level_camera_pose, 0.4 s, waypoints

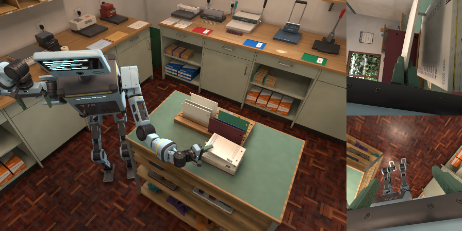R -672 731 839, 0 100 0, -99 0 -15, 110. L 218 1056 838, 89 7 45, -9 100 2, 4. Base. Camera 1166, 0 69 72, 100 0 0
R332683460500600500401500485110 L554764459589507545491600502004 B500500500

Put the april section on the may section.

L554765460589507546491600502000
